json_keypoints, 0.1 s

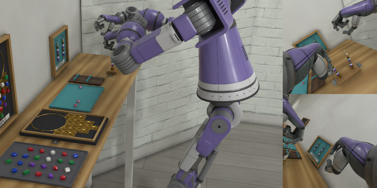R 604 -158 156, 37 58 -72, 40 60 69, 10, tips 17 29 106, 18 65 108, 6 43 74, -10 40 66. L 481 -59 113, 19 -13 -97, -98 -7 -18, 0, tips 17 -36 107, 19 -53 109, 7 -44 66, -10 -42 59. Base. Camera -265 1495 729, 32 -84 -44, -93 -37 4
{"right": {"points": [559.3, -227.3, 242.9, 598.1, -166.6, 145.8, 610.2, -148.4, 166.6], "thumb": [17.4, 28.9, 106.2], "index": [17.8, 64.9, 108.0], "middle": [6.2, 43.3, 74.4], "ring": [-10.0, 40.3, 66.0]}, "left": {"points": [458.6, -43.2, 229.5, 471.0, -59.2, 110.8, 490.6, -57.8, 114.3], "thumb": [17.2, -35.7, 106.7], "index": [18.7, -53.4, 108.8], "middle": [6.6, -44.1, 66.5], "ring": [-10.1, -42.0, 59.1]}, "base": [0.0, 0.0, 0.000]}

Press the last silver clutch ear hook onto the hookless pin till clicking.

{"right": {"points": [559.3, -227.3, 242.5, 598.0, -166.6, 145.4, 610.2, -148.3, 166.3], "thumb": [17.4, 28.8, 106.2], "middle": [6.1, 43.3, 74.5], "ring": [-9.9, 40.1, 66.6]}, "left": {"points": [458.6, -43.2, 228.0, 471.0, -59.2, 109.3, 490.6, -57.8, 112.8], "thumb": [17.8, -38.6, 105.5], "index": [19.7, -50.4, 106.8], "middle": [6.6, -44.1, 68.4], "ring": [-10.1, -41.0, 60.1]}}
